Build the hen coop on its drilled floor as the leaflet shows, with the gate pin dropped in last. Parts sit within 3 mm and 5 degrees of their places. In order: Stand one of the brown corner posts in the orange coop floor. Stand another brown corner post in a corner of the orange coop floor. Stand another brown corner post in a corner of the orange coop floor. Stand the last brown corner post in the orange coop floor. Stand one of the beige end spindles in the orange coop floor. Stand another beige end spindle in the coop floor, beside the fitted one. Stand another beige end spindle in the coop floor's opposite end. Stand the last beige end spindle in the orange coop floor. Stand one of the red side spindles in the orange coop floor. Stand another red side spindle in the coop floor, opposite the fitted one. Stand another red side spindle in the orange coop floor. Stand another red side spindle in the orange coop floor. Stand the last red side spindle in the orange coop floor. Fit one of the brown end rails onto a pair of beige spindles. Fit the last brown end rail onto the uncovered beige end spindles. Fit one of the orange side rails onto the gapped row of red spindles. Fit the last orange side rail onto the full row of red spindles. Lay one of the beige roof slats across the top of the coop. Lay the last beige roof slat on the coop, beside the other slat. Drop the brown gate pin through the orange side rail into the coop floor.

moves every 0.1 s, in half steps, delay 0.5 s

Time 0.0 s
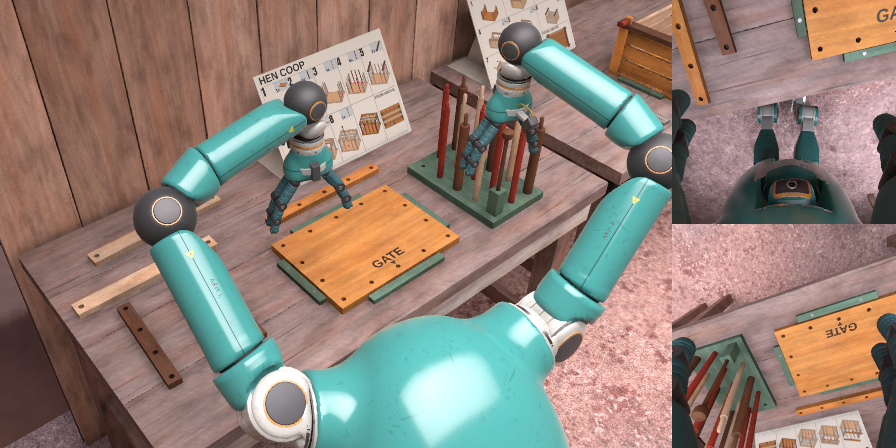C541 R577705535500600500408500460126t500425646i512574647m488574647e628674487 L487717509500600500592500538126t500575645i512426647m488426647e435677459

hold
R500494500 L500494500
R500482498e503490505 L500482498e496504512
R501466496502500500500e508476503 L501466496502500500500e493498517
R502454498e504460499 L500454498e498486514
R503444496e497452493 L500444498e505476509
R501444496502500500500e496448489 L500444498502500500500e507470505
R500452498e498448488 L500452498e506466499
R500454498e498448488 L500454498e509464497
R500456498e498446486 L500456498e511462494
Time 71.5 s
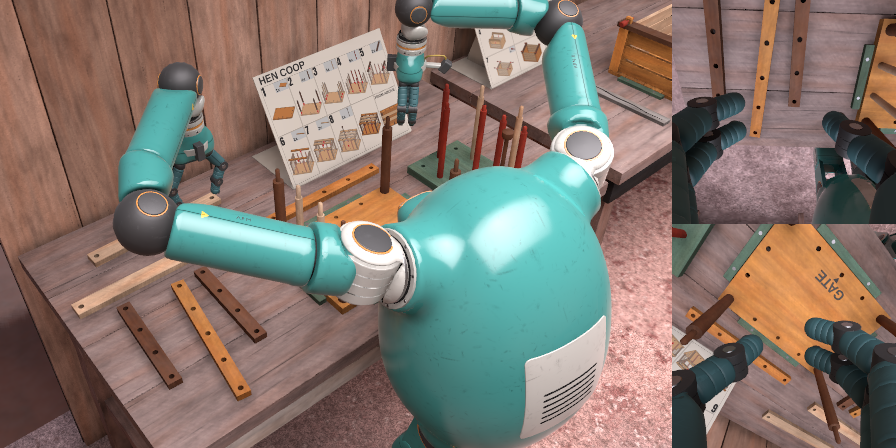C541 R538710583500600499492499400030t500476645i512523646m488523646e612664590 L435713519500600500580500560056t500537646i512464647m488464647e432667445

R590510557
R592508554
R595510552
R598510547
R598510545
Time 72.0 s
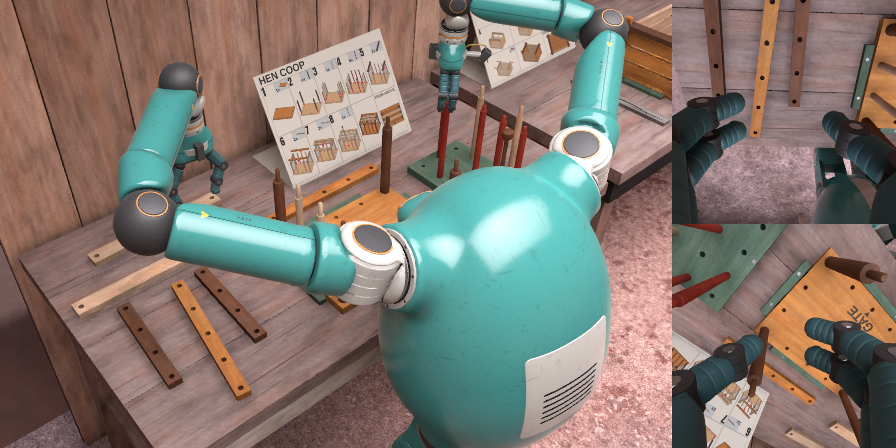C541 R561714600499600499492499400030t500476645i512523646m488523646e634668587 L435713519499600500580500560056t500537646i512464647m488464647e432667445

R596522542502500500500
R589538537
R572560530
R553578523
R530582513
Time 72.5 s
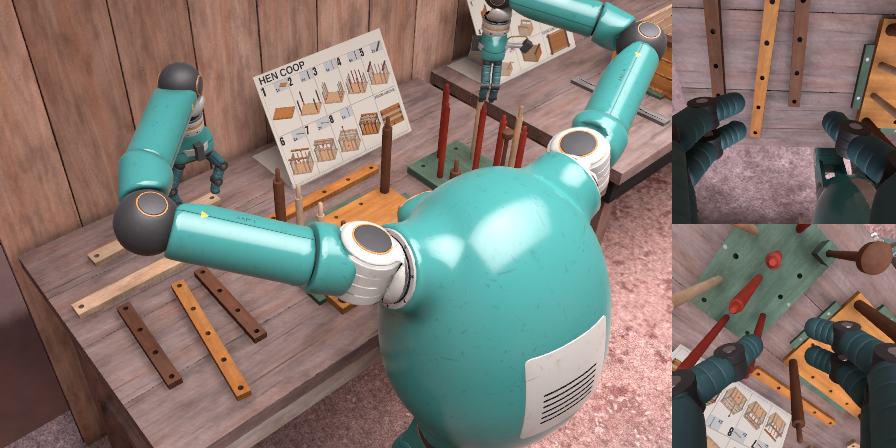C541 R586717615500600499492499400030t500476645i512523646m488523646e651671579 L435713519500600500580500560056t500537646i512464647m488464647e432667445

R513572506
R502554500
R500538500
R500520500
hold
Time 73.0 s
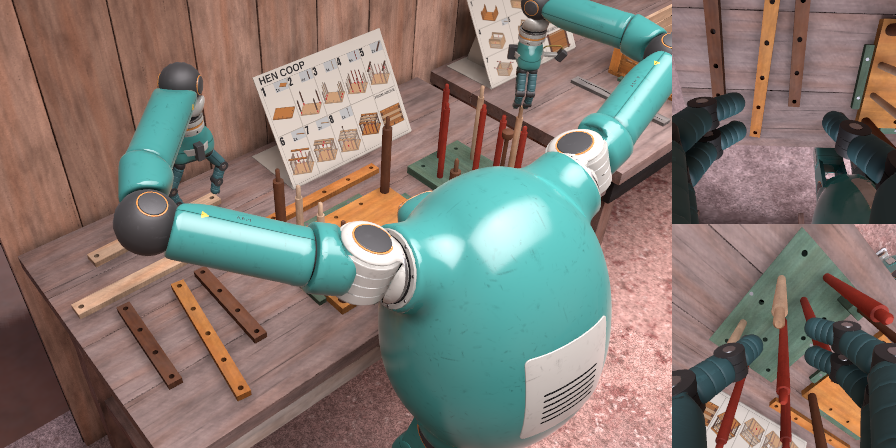C541 R608729624499600500492500400030t500476645i512523646m488523646e661673572 L435713519500600500580500560056t500537646i512464647m488464647e432667445

hold
hold
hold
Rt500504500i500496500m500497500
Rt500505500m500496500
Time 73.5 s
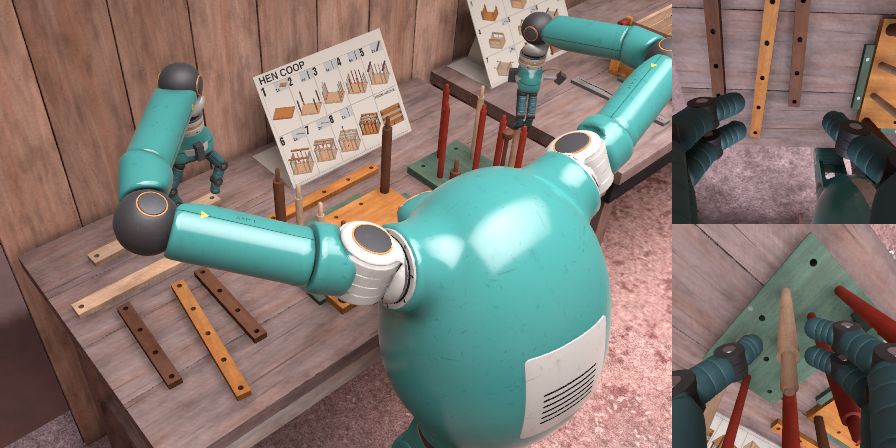C541 R609743625499600500492500400030t500476645i512523646m488523646e662676572 L435713519499600500580500560056t500537646i512464647m488464647e432667445

R498500500i500496500
Rt500505500i500496500m500496500
Rt500505500i500496500m500496500
R500498500i500496500m500496500
Rt500505500i500496500m500496500
Rt500505500i500496500m500496500
Ri500496500m500496500
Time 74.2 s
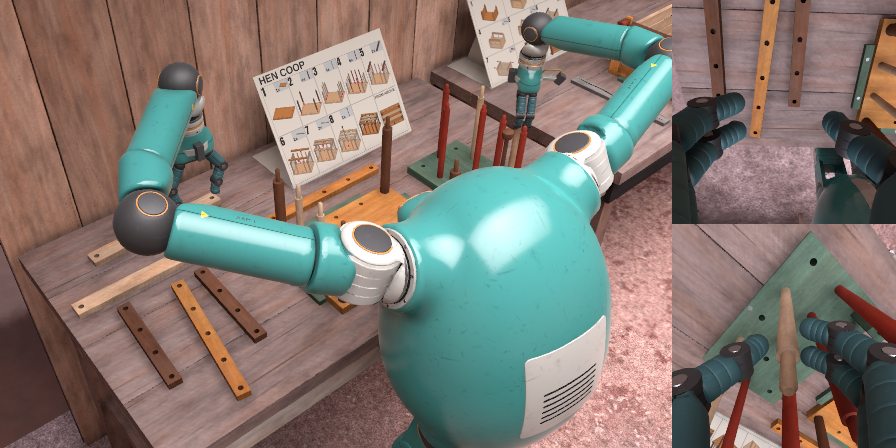C541 R609743625499600500492500400021t500481645i512519646m488519646e662676572 L435713519499600500580500560056t500537646i512464647m488464647e432667445

R500498500t500501500i500498500m500501500
R500484500t500504498i500498499m500497499
R500466500t500507496i500496498m500494497e496488497 Le500500500
R497440504t500507497
R491422507t500507497i500495498m500492497
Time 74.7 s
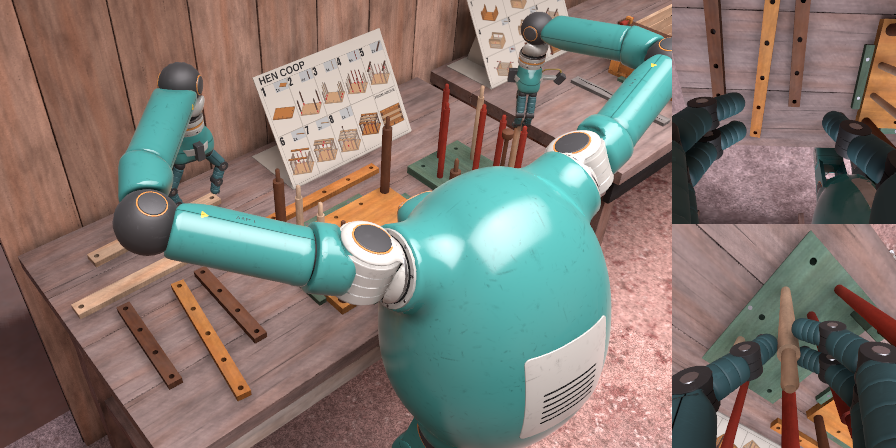C541 R609742625499600500492500400009t500487646i512513646m488514647e662676572 L435713519499600500580500560056t500537646i512464647m488464647e432667445

R473416518t500507497
R454422533m500491497
R433440548t500508497
R420458552t500510496i500495498m500490496e413494559
R414474543498500498500t500508497i500496499m500491497
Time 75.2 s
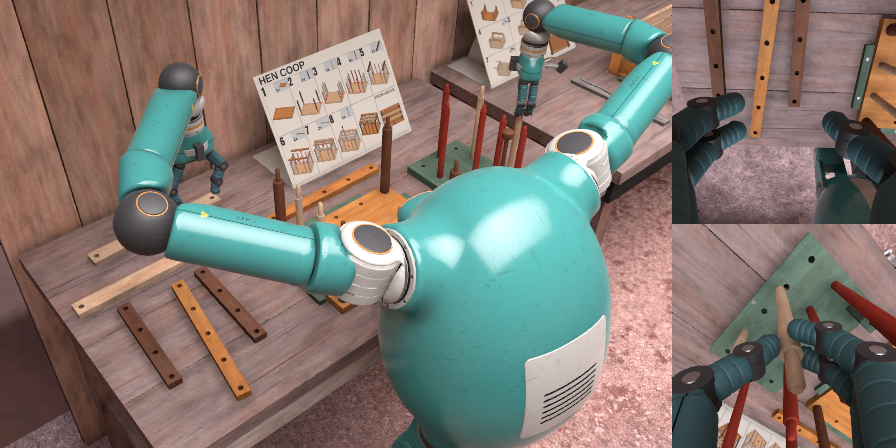C541 R609733625499600500492500400005t500490644i512510645m488514646e662674571 L435713519499600500580500560056t500537646i512464647m488464647e432667445

R415486522t500507497
R425502488i500497499
R436510457500500500500
R447516428498500502500
R452522411e511496494
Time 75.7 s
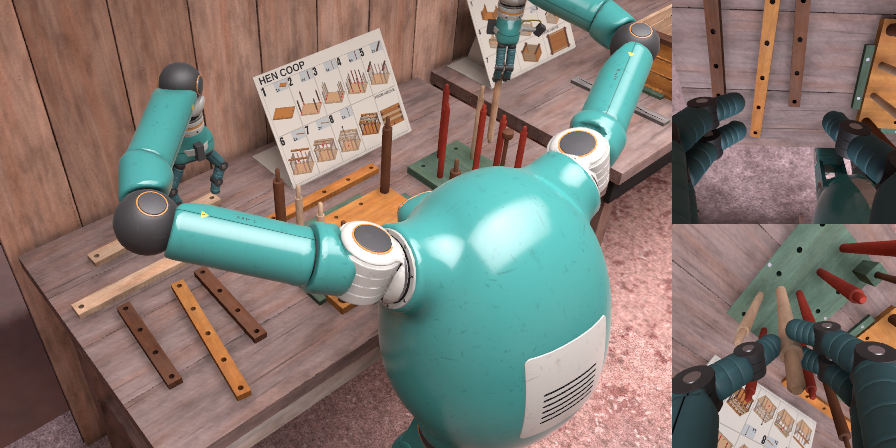C541 R593716636500600500492500400004t500490644i512509645m488514646e647672582 L435713519499600500580500560056t500537646i512464647m488464647e432667445

R455522405498500500500t500508496m500489496e511496494
R451516405496500499500t500510496i500495498m500488496e498496500
R446514408t500511495i500494498m500487495e485496506
R444510408t500512495e479494507
R446518410498500502500m500486494e472498510
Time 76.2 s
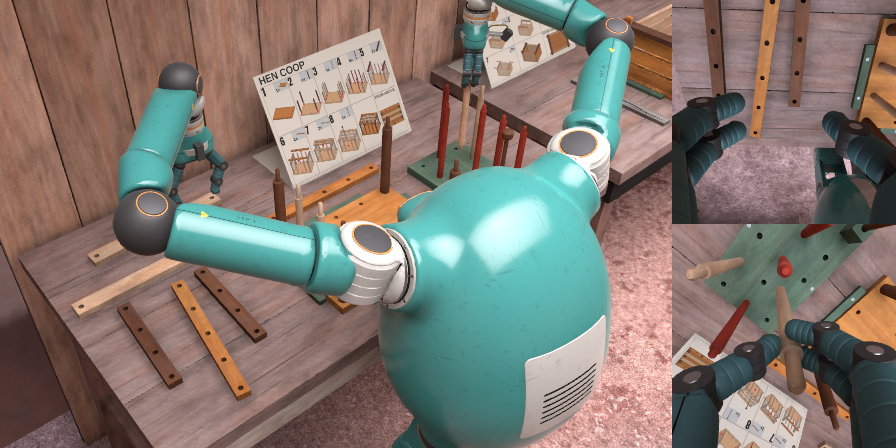C541 R575718626500600498492498400004t500490644i512509645m488514646e637672588 L435713519499600500580500560056t500537646i512464647m488464647e432667445

R447528414t500507497i500499500m500489496e467502513
R457546432e467508513
R469560452t500506498i500501500m500490497
R484554475t500507497i500499500m500489496
R496542489t500505498i500501500m500490496
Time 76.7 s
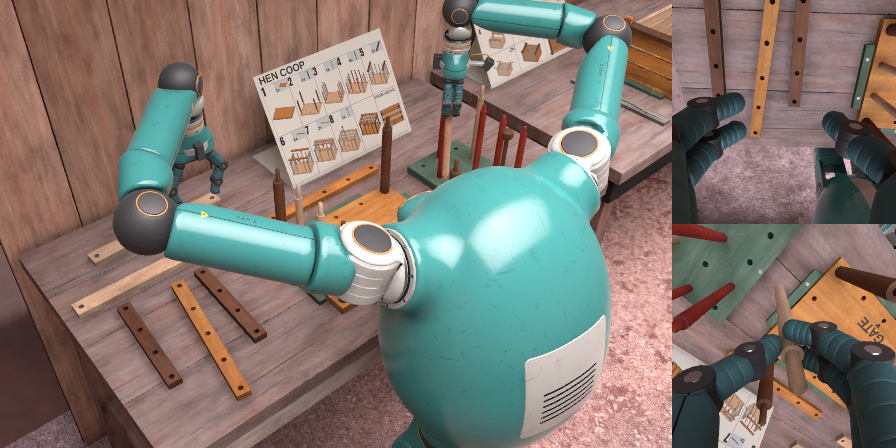C541 R560723598501600497492497400002t500491644i512507645m488514646e633671588 L435713519499600500580500560056t500537646i512464647m488464647e432667445

R500520498
R500508500m500491496
hold
hold
R494504501
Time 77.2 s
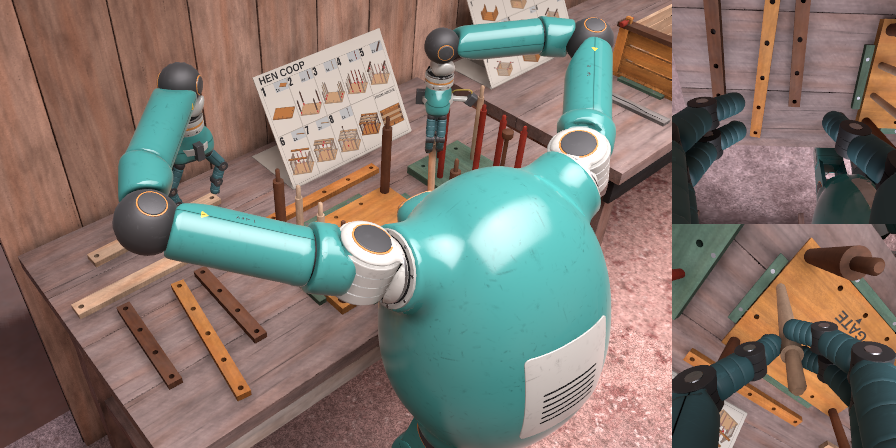C541 R553735587500600496492496400003t500490645i512508645m488514647e628674591 L435713519500600500580500560056t500537646i512464647m488464647e432667445

R488510500m500490496
R490514498
R496514499
R504516503500500502500
R508520503
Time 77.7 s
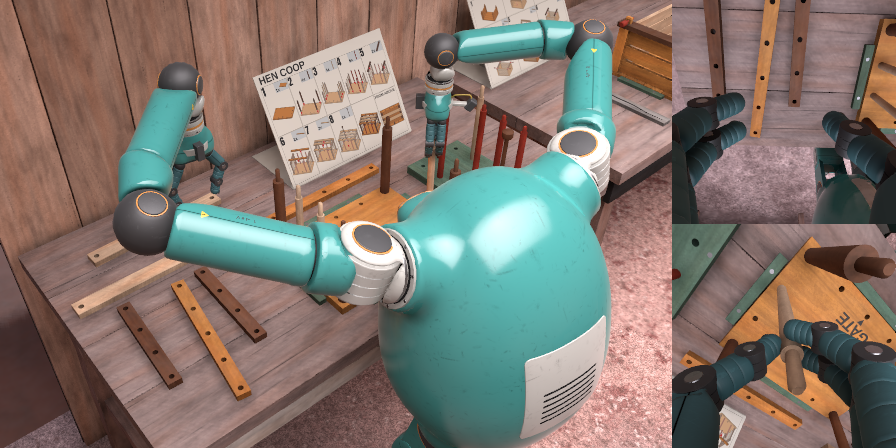C541 R553737587500600496492496400003t500490645i512508645m488514646e628675591 L435713519499600500580500560056t500537646i512464647m488464647e432667445

R510524504497500504500t500507497m500489496
R510522504497500506500t500509496i500498500m500488496
R508514501t500511495i500496499m500487495
hold
R502504500
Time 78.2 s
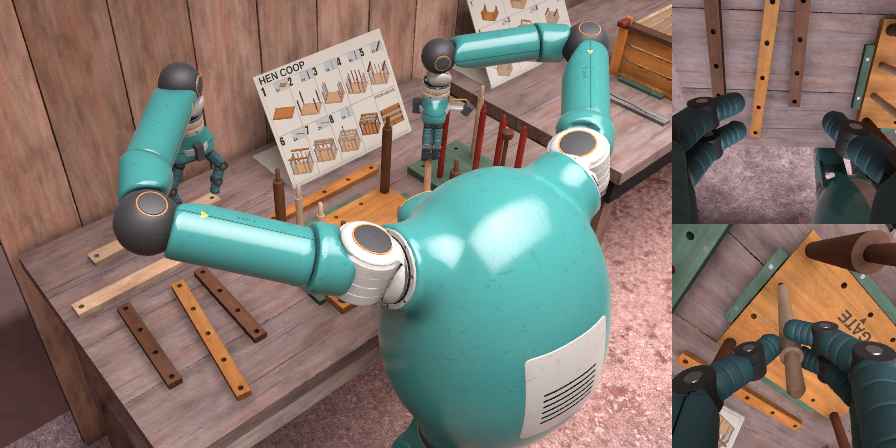C541 R551740587499600496492496400004t500490645i512508645m488513646e626677592 L435713519499600500580500560056t500537646i512464647m488464647e432667445

hold
hold
R502498500
R500490500
R500484500t500508497i500499500m500489496
R500484500t500506498i500501500m500491497
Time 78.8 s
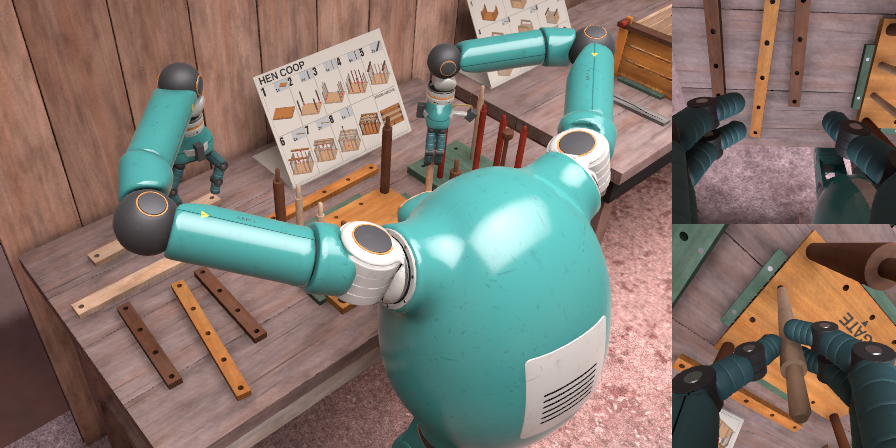C541 R553743587496600495492494400003t500490644i512508645m488513646e630678592 L435713519500600500580500560056t500537646i512464647m488464647e432667445

R500492500i500499500
Ri500499500
hold
R500500500t500505498i500500499
Ri500501500m500491497
R499506504
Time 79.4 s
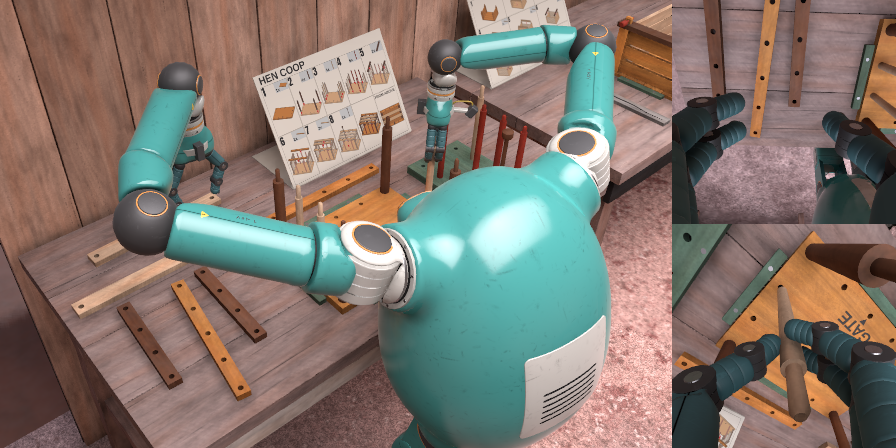C541 R553741587496600495492495400004t500490645i512509646m488513646e630678591 L435713519499600500580500560056t500537646i512464647m488464647e432667445

R501514506
R501516504
R500514502
R500514498
R501516496502500500500
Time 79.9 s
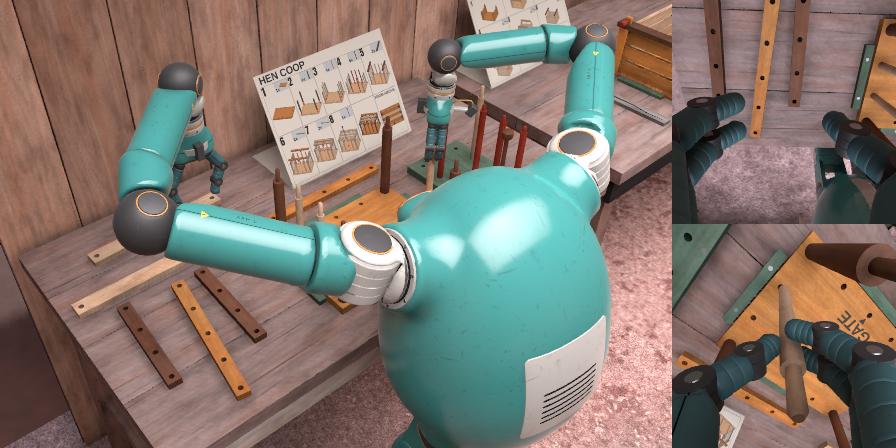C541 R553740587497600495492494400004t500490645i512509645m488513646e630677591 L435713519499600500580500560056t500537646i512464647m488464647e432667445

R499518496
R499518496502500498500
R500512498
hold
Ri500499500m500490496
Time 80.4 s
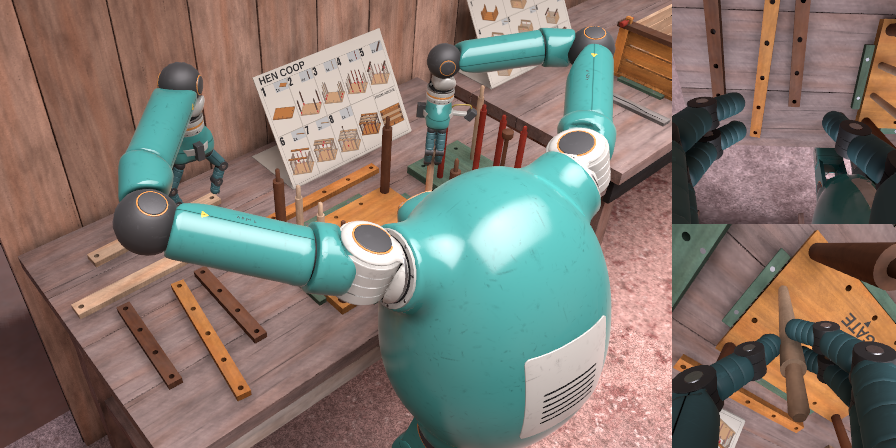C541 R553744588497600495492494400004t500490645i512509646m488513646e630679592 L435713519499600500580500560056t500537646i512464647m488464647e432667445

Rt500507497
Rt500506498m500492497
R500502500t500502499m500497499
R500500500t500499500i500501500m500501500
Rt500498500i500503500m500502500
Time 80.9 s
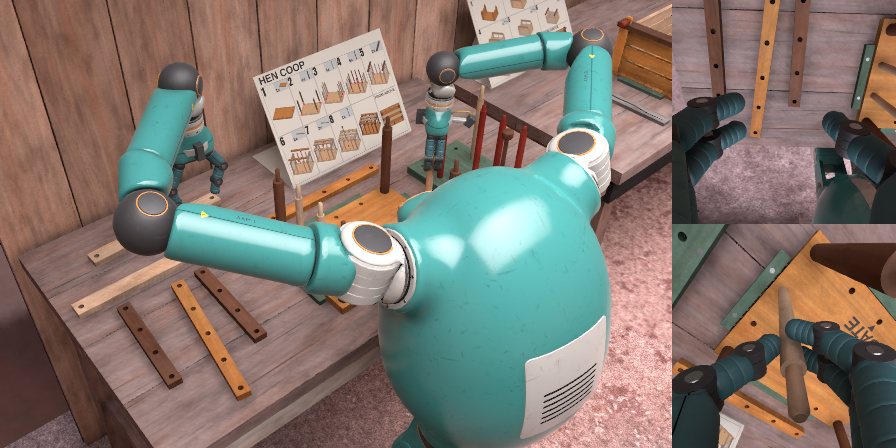C541 R553747587497600496492496400004t500490645i512509646m488513646e629680592 L435713519499600500580500560056t500537646i512464647m488464647e432667445

R500496500t500497500i500504500m500503500
R500480500t500496500i500506500m500504500
R500460500t500488500i500512501m500510500e503476494
R500432498m500507500
R501410496m500503500
R499396494502500500500
R501396494
R507406505500500498500e498462488
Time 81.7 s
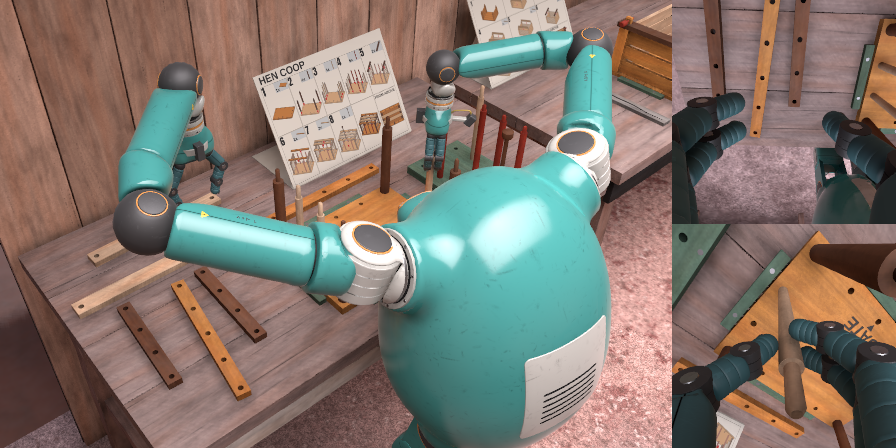C541 R553745587497600496492496400011t500486645i512512646m488517646e629680592 L435713519500600500580500560056t500537646i512464647m488464647e432667445

R516424525
R530446552
R544468576
R550486591502500498500
R553498598
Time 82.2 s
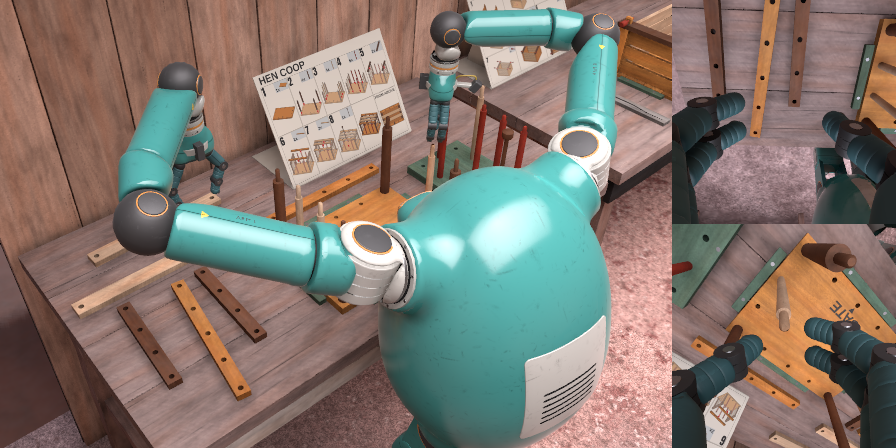C541 R553722586497600498492497400030t500476645i512523647m488523646e630670589 L435713519499600500580500560056t500537646i512464647m488464647e432667445

R553504596e515504496
R555508596502502498500
R555508596
R557510597504500499500
R558510593
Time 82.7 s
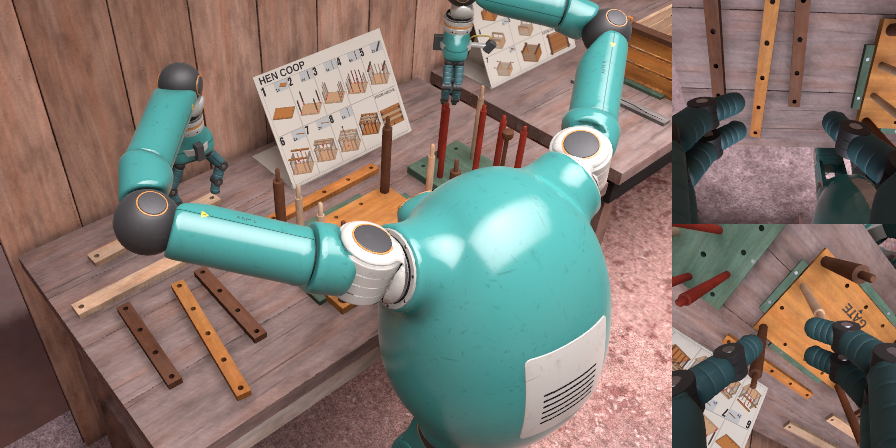C541 R562709602498600498492497400030t500476645i512523647m488522646e634667587 L435713519500600500580500560056t500537646i512464647m488464647e432667445

R556516588502500498500
R548536579502500498500
R538560563
R527584545502500498500e501526506
R517596529e508528503
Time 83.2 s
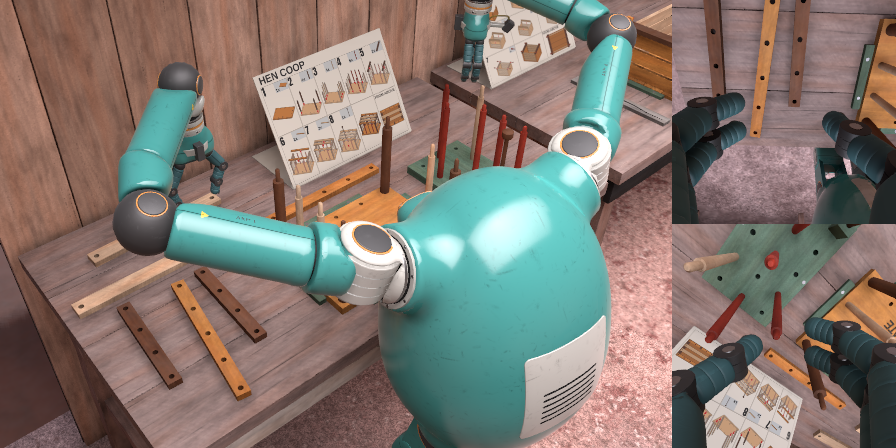C541 R576710628499600499492499400030t500476645i512523647m488522646e637670587 L435713519499600500580500560056t500537646i512464647m488464647e432667445

R508592515
R503580505
R500556500
R500538500
R500520500
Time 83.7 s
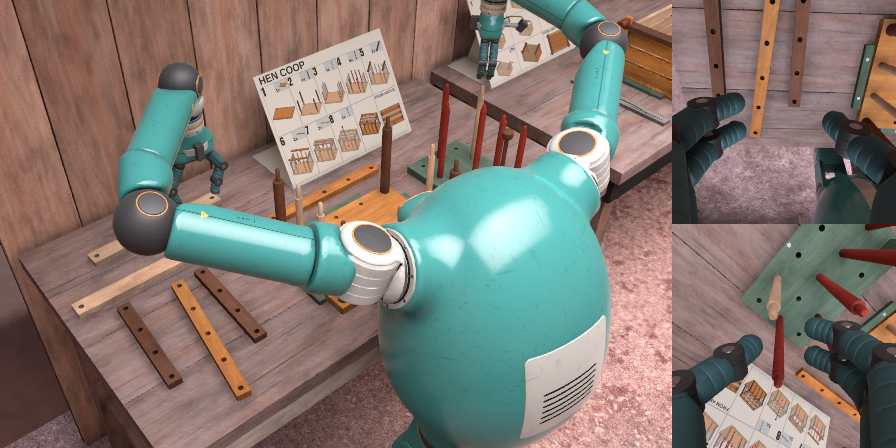C541 R588723647500600499492499400030t500476645i512523647m488522646e635676589 L435713519499600500580500560056t500537646i512464647m488464647e432667445

R500508500
hold
hold
Rt500504500i500496500m500496500
Ri500495500
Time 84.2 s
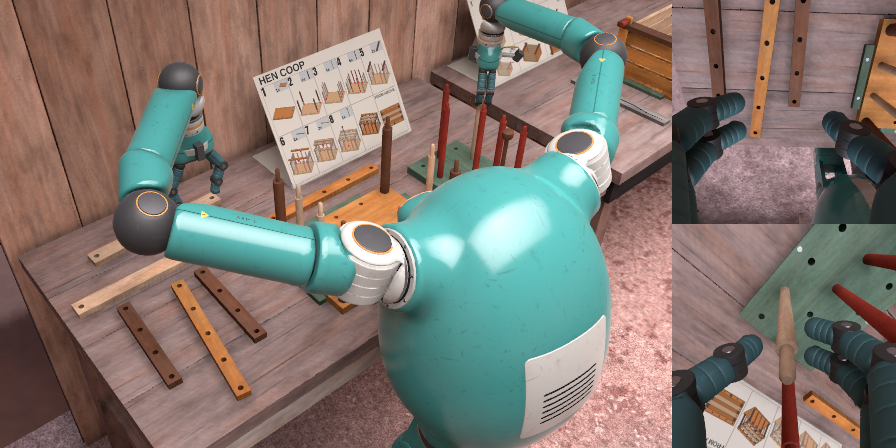C541 R589741649500600500492500400030t500476645i512523647m488522646e636682590 L435713519499600500580500560056t500537646i512464647m488464647e432667445

R500502502t500504500i500495500m500496500
R500502502502500498500t500504500i500495500m500496500
Rt500504500i500495500m500496500
R500498500500500500500t500504500i500495500m500496500
Rt500504500i500495500m500496500
Rt500504500i500495500m500496500
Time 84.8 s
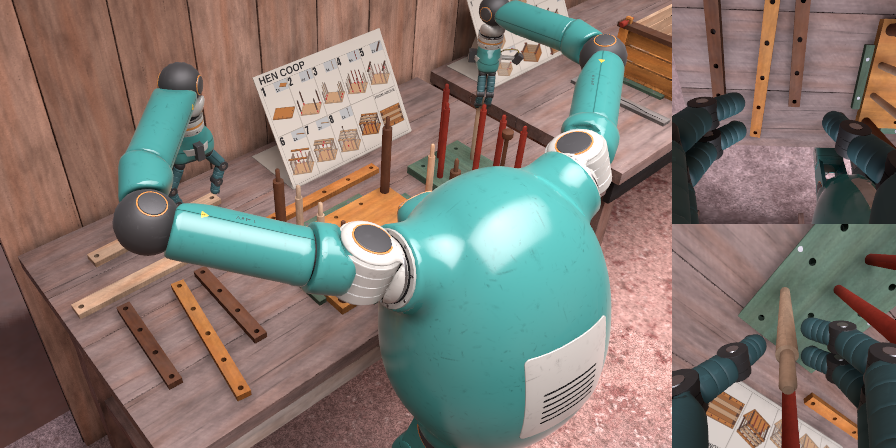C541 R589742649499600500492500400023t500479645i512519647m488519646e636683590 L435713519499600500580500560056t500537646i512464647m488464647e432667445

Rt500504500m500496500
R500498500t500502500i500499500m500499500
R500486500t500504498i500496498m500496498
R498470498t500510495i500492496m500492496
R497452495t500513494i500490496m500490496
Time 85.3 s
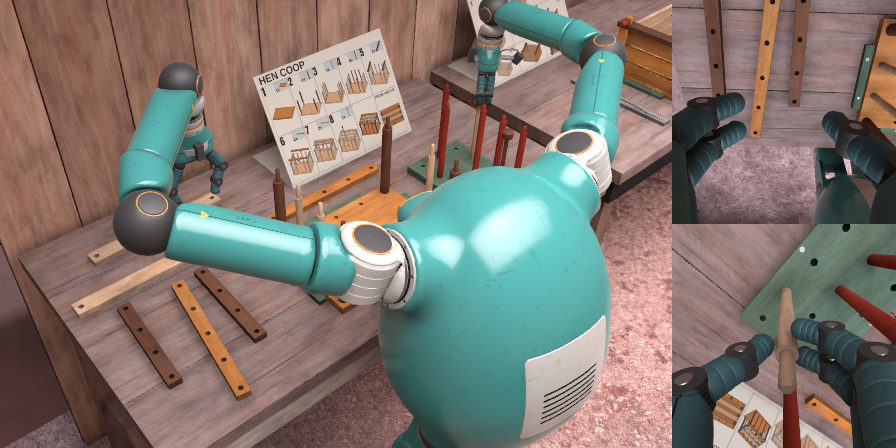C541 R589742649500600500492500400011t500485645i512512647m488514646e636683590 L435713519499600500580500560056t500537646i512464647m488464647e432667445

R490442488m500490496
R473440469498500500500t500512495m500489496
R458446450t500507497i500497499m500492497e499468492
R450456433498500500500e506472491
R450468421
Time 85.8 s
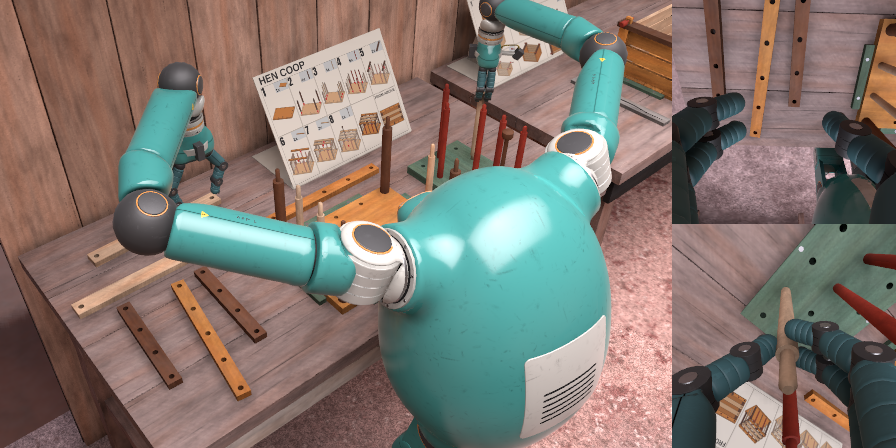C541 R589738649500600500492500400005t500488644i512508645m488512646e636682590 L435713519499600500580500560056t500537646i512464647m488464647e432667445

R456484414496500501500t500508497m500491497
R456492410t500509496i500496498m500489496
R449502417496500501500t500511495i500495498m500488495
R435506424
R423510437496500499500t500509496i500496499m500489496e457496515
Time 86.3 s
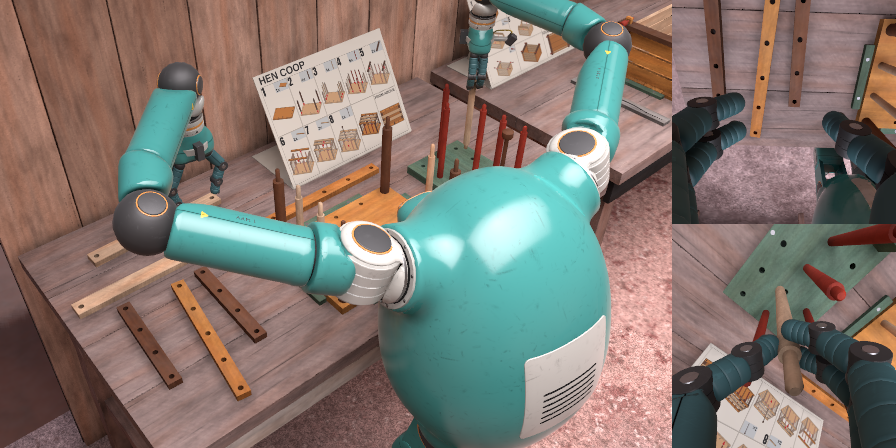C541 R580724636500600500492500400003t500489644i512506645m488512646e636675589 L435713519500600500580500560056t500537646i512464647m488464647e432667445

R416512446t500507497i500498499m500490496e442496519
R412516453e434502519
R414524457498500502500i500498499e432508519
R425534465e441512515
R442546472
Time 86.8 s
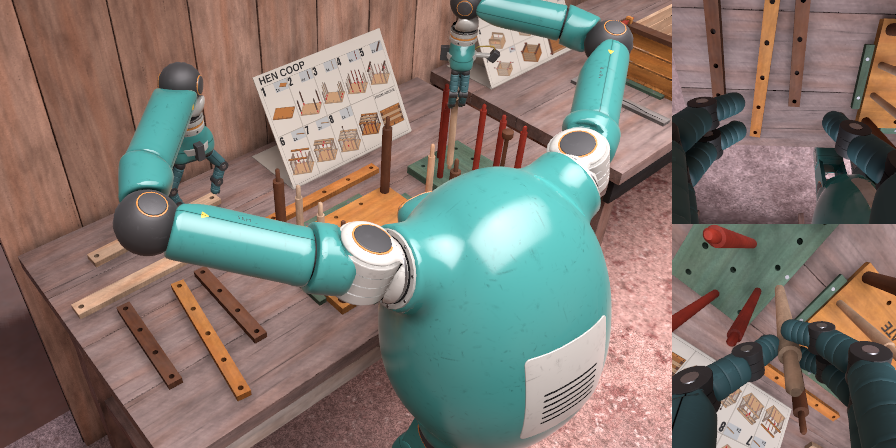C541 R566724614500600498492498400003t500489644i512506645m488512646e636674588 L435713519499600500580500560056t500537646i512464647m488464647e432667445

R468542485
R489536494
R498520500
hold
hold
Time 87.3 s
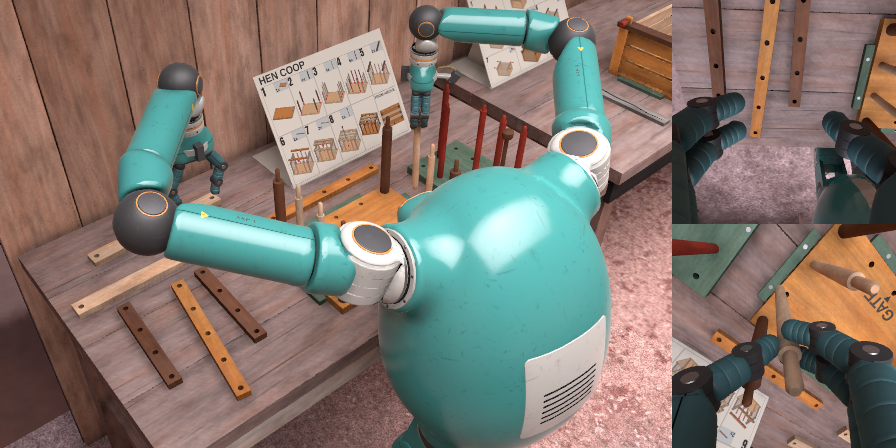C541 R544730603500600496492496400003t500489644i512506645m488512646e619675593 L435713519499600500580500560056t500537646i512464647m488464647e432667445

hold
R494506497
R491512494
R493514495
R498514500i500499500
R502516502
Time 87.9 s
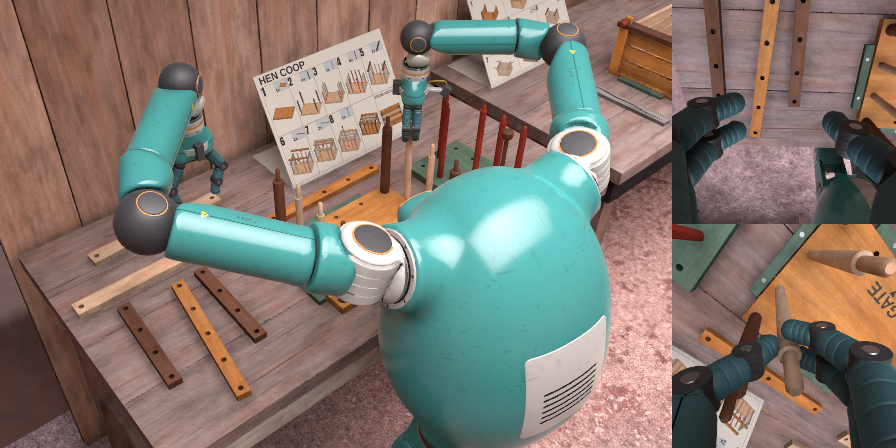C541 R541737601499600496492496400003t500489644i512506645m488512646e616678594 L435713519499600500580500560056t500537646i512464647m488464647e432667445

R504518503500500502500
R506518503497500504500
R508516503497500504500
R506512503
R502504500500500502500
